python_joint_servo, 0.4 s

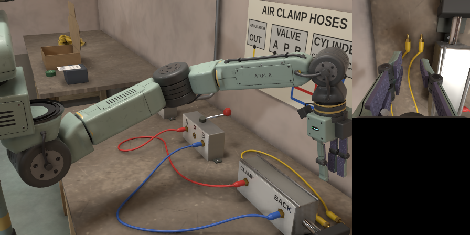R joints -13 105 82 67 -97 -94 33, 829 -255 146, 15 -10 -98, -99 -3 -15, 29. Torso joints 561. Base. Camera 220 -726 579, 38 83 -40, 91 -42 0
arm.servo_j([-0.219, 1.840, 1.433, 1.163, -1.697, -1.636, 0.577])
arm.gripper.move(0.029)
torso.move(0.561)
base.move(0.000, 0.000, 0.000)

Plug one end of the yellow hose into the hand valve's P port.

arm.servo_j([-0.064, 1.759, 1.465, 0.887, -1.739, -1.757, 0.697])
